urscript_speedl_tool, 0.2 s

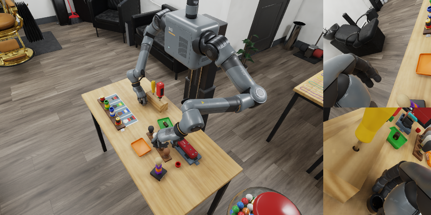R -134 1043 1155, -5 100 8, 55 9 -83, 42, tips 17 18 124, 26 77 125, 6 77 125, -13 40 67. L 30 777 559, 0 100 0, 100 0 -9, 58, tips 17 -10 124, 27 -84 125, 6 -85 125, -13 -40 66. Base. Camera 1064, 1 69 72, 100 -1 0

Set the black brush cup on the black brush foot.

speedl(in_tool([0.002, -0.003, 0.001, 0.00, 0.00, 0.00]), a=5) # right
rq_move(134) # right
set_thumb([0.000, 0.000, 0.000]) # right
set_index([0.000, 0.000, 0.000]) # right
set_middle([0.000, 0.000, 0.000]) # right
set_ring([0.000, 0.000, 0.000]) # right
speedl(in_tool([0.000, 0.000, 0.000, 0.00, 0.00, 0.00]), a=5) # left
rq_move(100) # left
set_thumb([0.000, 0.000, 0.000]) # left
set_index([0.000, 0.000, 0.000]) # left
set_middle([0.000, 0.000, 0.000]) # left
set_ring([0.000, 0.000, 0.000]) # left
set_base([0.000, 0.000, 0.00])
